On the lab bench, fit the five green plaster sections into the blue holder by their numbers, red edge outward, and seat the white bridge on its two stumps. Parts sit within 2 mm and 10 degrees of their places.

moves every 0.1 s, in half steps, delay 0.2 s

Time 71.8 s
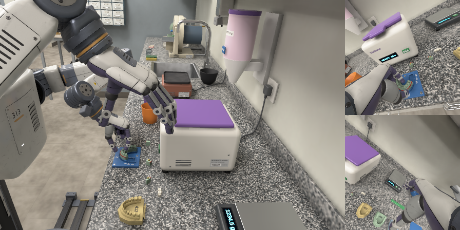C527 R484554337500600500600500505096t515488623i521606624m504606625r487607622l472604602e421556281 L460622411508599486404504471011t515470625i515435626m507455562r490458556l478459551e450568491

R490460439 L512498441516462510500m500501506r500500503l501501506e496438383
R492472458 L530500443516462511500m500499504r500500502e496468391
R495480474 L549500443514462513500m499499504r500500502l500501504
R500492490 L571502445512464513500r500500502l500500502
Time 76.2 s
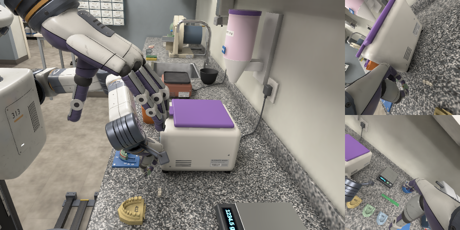C527 R481542318500600500600500505096t515488623i521606624m504606625r487607622l472604602e416554279 L487622383486598510443500418004t515468624i516441625m506456564r490459557l478459552e453568436

hold
L498496502500508500500r500499499
L495494505500518500500
L492494511500534500500
L489496516500550500500
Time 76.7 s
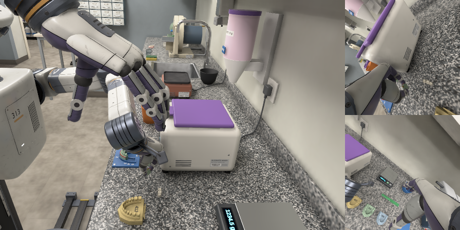C527 R481542318500600500600500505096t515488623i521606624m504606625r487607622l472604602e416554279 L486622383486598511440500420005t515468624i516441625m506455563r490458556l478458551e452567436

L484498519500566500500
L479498520500574502500e506476581
L477500522500578502500e506488591
L479500522498578500500
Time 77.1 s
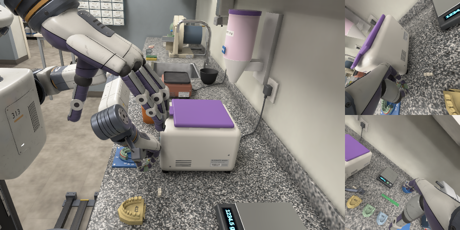C527 R481542318500600500600500505096t515488623i521606624m504606625r487607622l472604602e416554279 L484621387492598515414501449005t515468624i516441625m506455563r490457556l478458551e454564446

L479500522498578500500
L479500524500578500500e498516598
L479500524500578502500e493522601
L481502525500578502500t502488496e486520597
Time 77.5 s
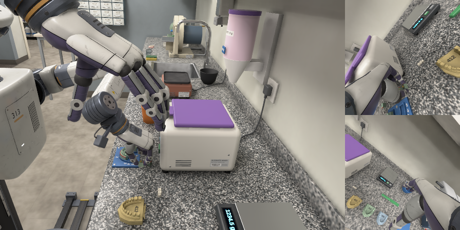C527 R481542318500600500600500505096t515488623i521606624m504606625r487607622l472604602e416554279 L480621391501598517400500503005t515468624i516441625m506455563r490457556l478458551e455562465

L481500525500578500500e480518596
L479500524500578500500e476522597
L481500525500578502500e472522586
L481500525500578502500
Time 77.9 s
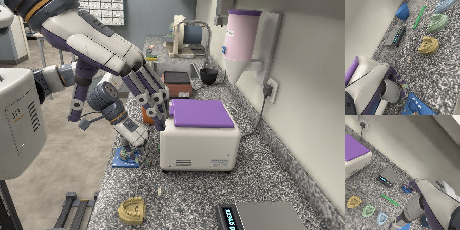C527 R481542318500600500600500505096t515488623i521606624m504606625r487607622l472604602e416554279 L476621396510598515417500556005t515467624i516441625m506455563r490457556l478458551e452566484

L481500525498580502500
L481502525498578502500
L482508527500578502500
L483512525500578502500
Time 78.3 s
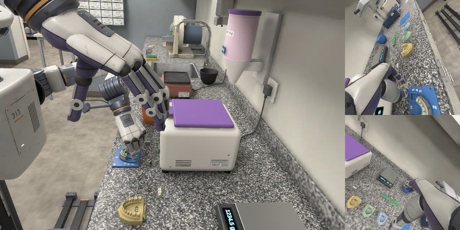C527 R481542318500600500600500505096t515488623i521606624m504606625r487607622l472604602e416554279 L472621401516598507460500592005t515467624i516441625m506455563r490457556l478458551e446572501

L485520523500572502500
L488522520500562500500e496536511
L491518514500544500500
L494512507500528502500
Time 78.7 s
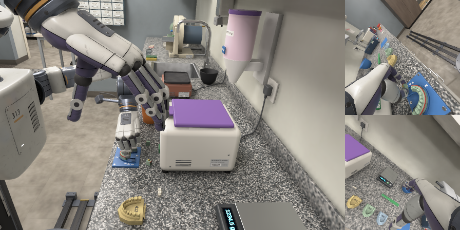C527 R481542318500600500600500505096t515488623i521606624m504606625r487607622l472604602e416554279 L468624406518598498511500599005t515467624i516441625m506455563r490457556l478458551e443580508

L497506504500514502500
hold
hold
hold
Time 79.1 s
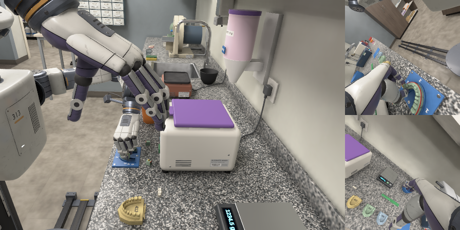C527 R481542318500600500600500505096t515488623i521606624m504606625r487607622l472604602e417555279 L467626407517598494529501596005t515467624i516441625m506455563r490457556l478458551e443584509

L498502502
L498504502500502500500
L498506502
L498504502
L498504502
L498506500
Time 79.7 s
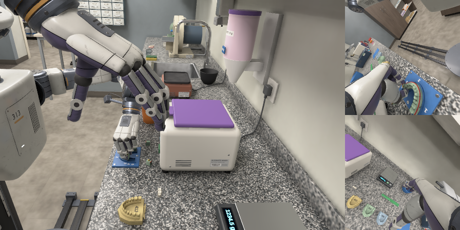C527 R481542318500600500600500505096t515488623i521606624m504606625r487607622l472604602e417555279 L467627407516598494530501595005t515467624i516441625m506455563r490457556l478458551e443585509

L498508500
L500508500
L500506500
L500504500
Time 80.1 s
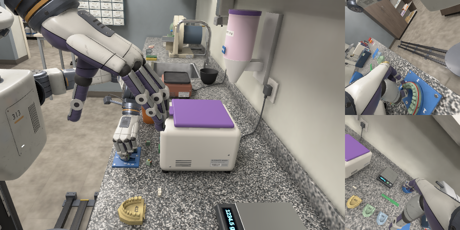C527 R481542318500600500600500505096t515488623i521606624m504606625r487607622l472604602e417555279 L466628408516598494530501595005t515467624i516441625m506455563r490457556l478458551e443586509

L500504500
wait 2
Lt501494499i501505499
Lt500499500i500500501
Lt500502500i500498500
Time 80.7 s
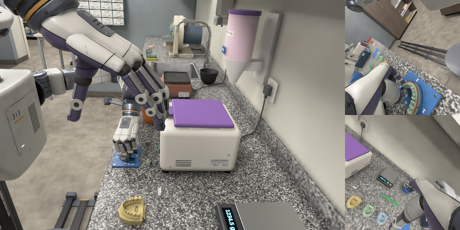C527 R481542318500600500600500505096t515488623i521606624m504606625r487607622l472604602e417555279 L466629408517598494530501595005t515468624i516441625m506455563r490457556l478458551e443586509

Lt500504500i499495500
hold
hold
hold
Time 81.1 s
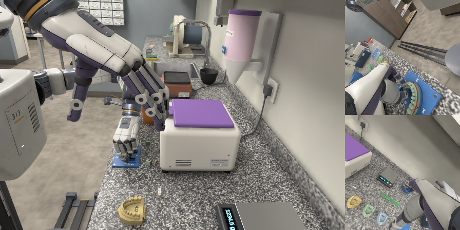C527 R481542318500600500600500505096t515488623i521606624m504606625r487607622l472604602e417555279 L466629408516598494530501595010t515471624i515438625m506455563r490457556l478458551e443586509

Lt500499500
L500494502500496502500
L497480504500488502500
L496466511500474502500i500499500m500500502r500501501l500501501
L494456519500458502500t500501500m500499504r500503503
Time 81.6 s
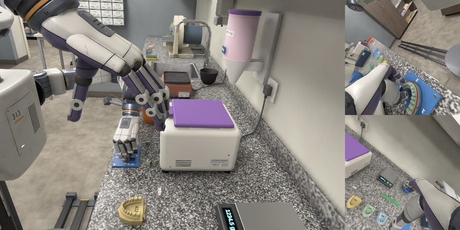C527 R481542318500600500600500505096t515488623i521606624m504606625r487607622l472604602e417555279 L466628408516599494528501596011t515471624i515436626m506455563r490457556l478458551e442586510

L496460528497442505500t500502500i500498500m500500505r500502506l501502505
L497474532497432505500m500502507r500501504l501501503e464458535
L503488533496426507500r500500503l501501506e464460534
L507494534495424505500m500500503r500500502
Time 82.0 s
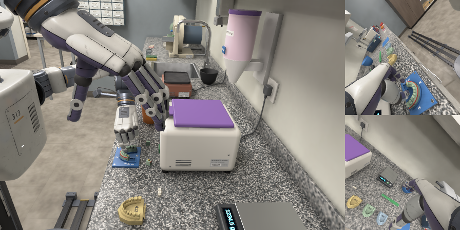C527 R481542318500600500600500505096t515488623i521606624m504606625r487607622l472604602e417555279 L465620412514599498495502600013t515472624i515434626m506455567r490460560l478460554e438580515

L513498535495420505500m500500502r500500502l500501504
L517500536493422505500m500500502r500500502l500500502
L523500535493424505500m500500502r500500502l500500501
L527500536493422503500m500500502r500500502
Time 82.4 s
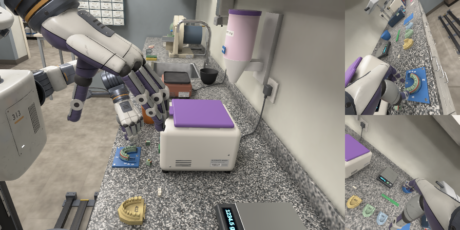C527 R481542318500600500600500505096t515488623i521606624m504606625r487607622l472604602e417555279 L467619420510599502444504583013t515473624i515433626m507456572r490460563l479461559e432573520

L531502537494422501500r500500502
L535504536494422501500e516490483
L538508534494426499500e521490478
L539512530494434499500e524498474
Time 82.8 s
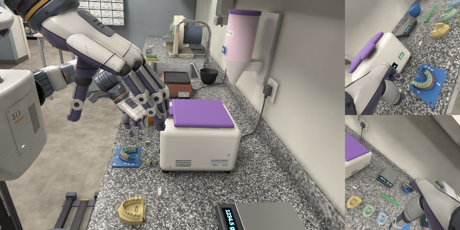C527 R481542318500600500600500505096t515488623i521606624m504606625r487607622l472604602e417555279 L473620428508600501409507540013t515473624i515433626m507457574r490460566l479461559e432573520

L532514525496448499500e521502478
L523512517498464500500e516500483
L512506509500480498500
L505502503
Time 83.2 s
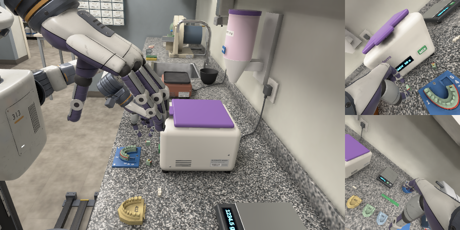C527 R481542318500600500600500505096t515488623i521606624m504606625r487607622l472604602e417555279 L480622434508600500400508498013t515473624i515433626m507457574r490460566l479461559e435572516

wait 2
R500500500
L500502500
L500506500
L500514500
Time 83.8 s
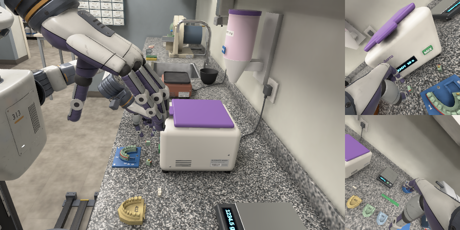C527 R481542318500600500600500505096t515488623i521606624m504606625r487607622l472604602e417555279 L481622434509600501401509493013t515473624i515433626m507457574r490460566l479461559e437572515

L500524500
L502530500
L502528500
L502522500
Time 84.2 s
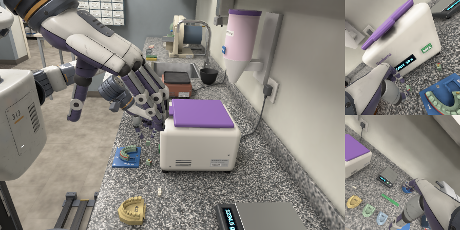C527 R481542318500600500600500505096t515488623i521606624m504606625r487607622l472604602e417555279 L481625434509600501401509493013t515473624i515433626m507457574r490460566l479461559e437573515

L500514500
L500508500
L502504500
hold
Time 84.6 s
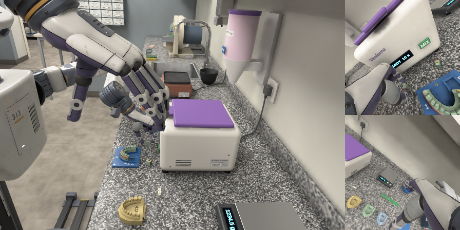C527 R481542318500600500600500505096t515488623i521606624m504606625r487607622l472604602e417555279 L482630434509600501401509493013t515473624i515433626m507457574r490460566l479461559e438576515

L500500500
Lt500495500i500506500
hold
Lt500495500i500507500
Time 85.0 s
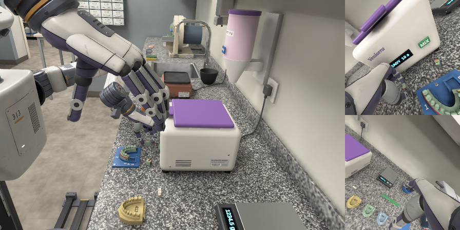C527 R481542318500600500600500505096t515488623i521606624m504606625r487607622l472604602e417555279 L482630434509600501401509493013t515473624i515433626m507457574r490460566l479461559e438576515

Lt500496500i501507500
Lt500499500i500503499
Lt501495499i501506498m500500499r500500499
Lt501490497i502509496m500500497r500500497l500500497
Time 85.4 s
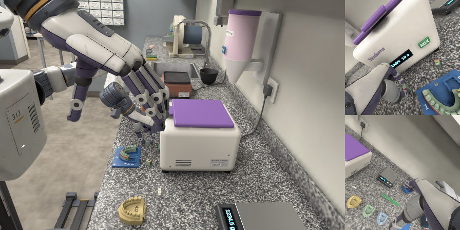C527 R481542318500600500600500505096t515488623i521606624m504606625r487607622l472604602e417555279 L482630434509600501401509493006t515469625i515440627m507457574r490460566l479461559e438576515

Lt501487496i502511496l501500497
Lm500500497r500500497
L500496500i501512496m500500497r500500497l501499498
L500492500m500500497l500500498
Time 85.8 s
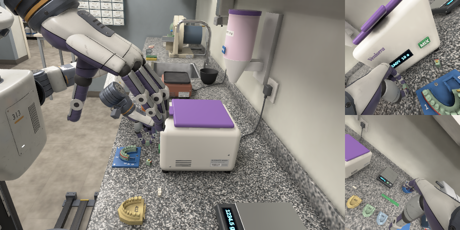C527 R481542318500600500600500505096t515488623i521606624m504606625r487607622l472604602e417555279 L482630434509600501401509493004t515468624i516441625m507456572r490460563l479461557e438576515

L500482500m500500497r500500497l500500498
L500474500m500500497r500500497l500500498
L500472500
L500474500500498502500m500500497r500499498l500499498
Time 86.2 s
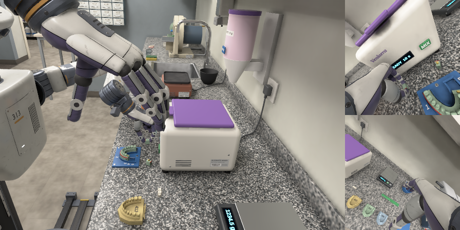C527 R481542318500600500600500505096t515488623i521606624m504606625r487607622l472604602e417555279 L482628434509600501401509493004t515468624i516441625m507456568r491460560l479460554e438576515

L500478500
L500484500500500500500m500500497r499499498l500499498e498488500
L500492500e498492500
Le498494500
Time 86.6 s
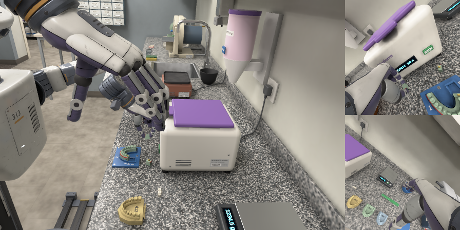C527 R481542318500600500600500505096t515488623i521606624m504606625r487607622l472604602e417555279 L482623434508600501401508492004t515468624i516441625m507456565r491459558l479459552e437573515

Lt502488496m500499499r500498499l500499499
hold
hold
L497498495500492500500
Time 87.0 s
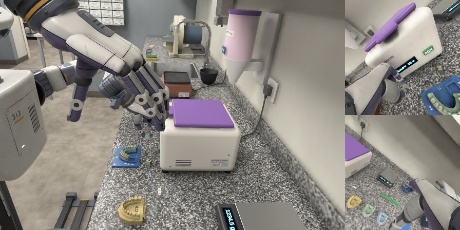C527 R481542318500600500600500505096t515488623i521606624m504606625r487607622l472604602e417555279 L482622434509600501401509493004t515468624i516441625m507456563r490458556l478458551e437572515

L494494489500484500500
L491494476500468500500
L487496465500454502500
L483498454502442502500e554466397
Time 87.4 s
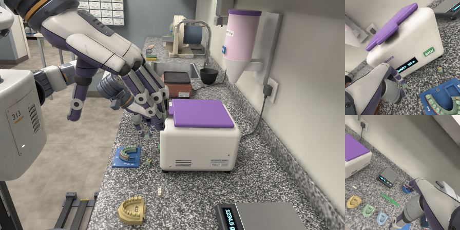C527 R481542318500600500600500505096t515488623i521606624m504606625r487607622l472604602e417555279 L481621433509600501402509484005t515468624i516441625m507455563r490457556l478458551e438571512

L480500449502434502500e545440381
L478498447502428502500e529420369
L480498449502428502500e514424372
L480498449502428502500e503436376
